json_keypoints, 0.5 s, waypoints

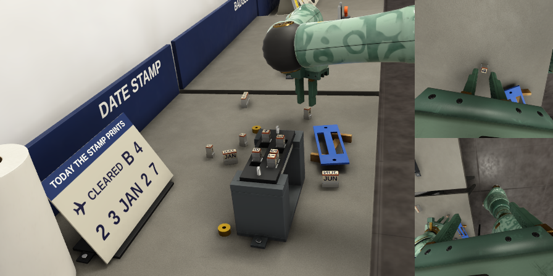R 388 -181 363, 0 -1 -100, -71 -71 1, 110. L 512 154 57, -1 1 -100, -98 -19 1, 26. Base. Camera -256 892 535, 78 -42 -47, -54 -83 -14
{"right": {"points": [388.1, -180.4, 483.0, 433.8, -135.2, 362.6, 342.1, -227.3, 363.4]}, "left": {"points": [512.5, 153.0, 177.3, 488.9, 149.4, 57.5, 534.3, 158.0, 57.2]}, "base": [0.0, 0.0, 0.000]}

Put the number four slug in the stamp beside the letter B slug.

{"right": {"points": [387.8, -180.2, 483.1, 433.5, -135.0, 362.7, 341.8, -227.1, 363.5]}, "left": {"points": [511.3, 153.7, 155.3, 488.9, 149.0, 35.3, 534.3, 157.7, 35.4]}, "base": [0.1, 0.0, 0.000]}
